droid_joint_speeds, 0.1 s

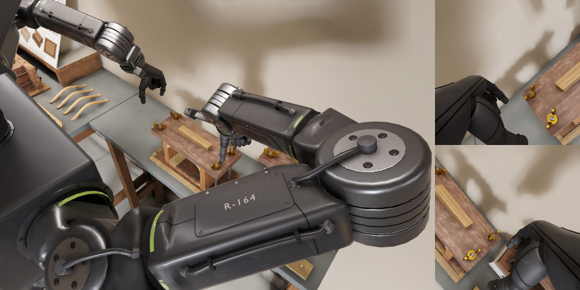R joints 122 41 -124 129 73 -57 79, 436 -100 237, -15 -3 -99, 96 25 -16, 37, tips 12 5 105, 12 73 106, 5 37 62, -8 34 56, -18 32 50. L joints 112 61 -113 133 68 -73 78, 434 197 238, -15 -1 -99, -99 -3 15, 37, tips 13 -5 105, 12 -73 105, 5 -36 62, -8 -34 55, -18 -33 50. Torso joints 756. Base. Camera 66 -385 761, 51 44 -74, 68 -73 3

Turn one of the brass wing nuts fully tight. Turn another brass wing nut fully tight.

[0.06, -0.06, 0.03, -0.09, 0.23, -0.18, 0.13, 0.53, 0.000, 0.000, 0.000, 0.000, 0.000, 0.000, 0.000, 0.000, 0.000, 0.000, 0.000, 0.000, 0.000, 0.000, 0.000, 0.25, 0.13, -0.17, 0.07, 0.18, 0.05, -0.06, 0.54, 0.000, 0.000, 0.000, 0.000, 0.000, 0.000, 0.000, 0.000, 0.000, 0.000, 0.000, 0.000, 0.000, 0.000, 0.000, 0.003, 0.000, 0.000, 0.00]
